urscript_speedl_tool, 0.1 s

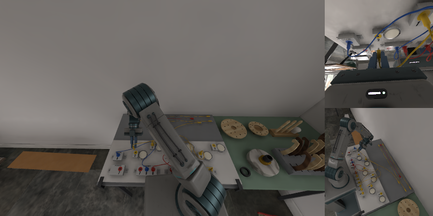R -186 668 337, -1 74 -67, 100 0 -1, 11. Base. Camera 784, 0 69 72, 100 0 0

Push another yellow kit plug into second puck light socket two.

speedl(in_tool([0.035, -0.001, 0.040, 0.00, 0.13, 0.00]), a=5)
rq_move(255)
set_base([0.000, 0.000, 0.00])
